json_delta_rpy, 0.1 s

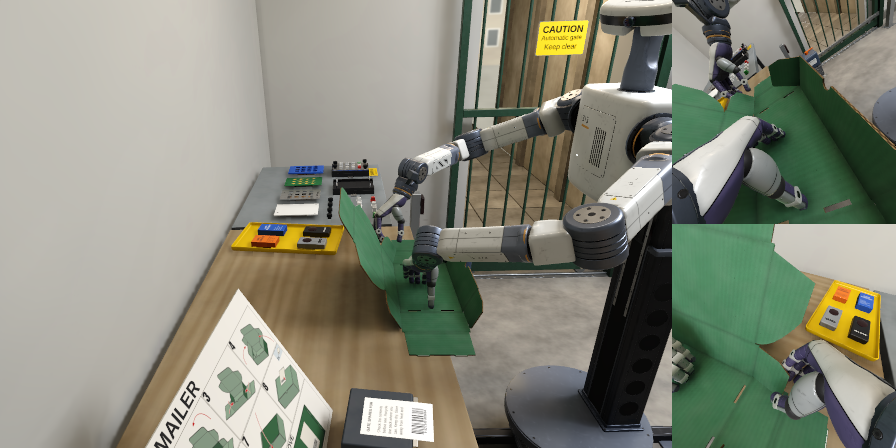R 634 -74 903, -16 46 -87, 99 4 -16, 26, tips 15 27 124, 21 68 126, 4 67 125, -13 68 122, -27 70 109. L 570 155 866, -6 -3 -100, -4 100 -3, 93, tips 15 8 124, 21 -99 126, 4 -101 125, -13 -102 122, -28 -101 104. Base. Camera 787 1167 1528, 1 -91 -42, -100 0 -3

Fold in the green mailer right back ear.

{"right": {"position": {"x": -11.3, "y": 5.9, "z": 3.1}, "rotation": {"roll": -1.4, "pitch": -0.4, "yaw": -0.5}}, "left": {"grip": 0.81}}
